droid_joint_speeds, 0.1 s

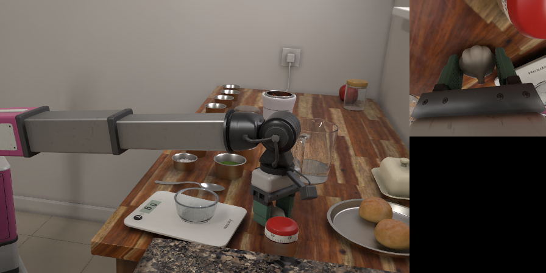R joints -36 99 223 231 0 -98 31, 737 578 24, 0 0 -100, 9 -100 0, 55. Camera 1355 -30 482, -78 54 -32, 56 83 4

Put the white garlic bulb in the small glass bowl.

[0.03, 0.13, -0.002, -0.002, 0.17, 0.00, 0.00, 0.48]
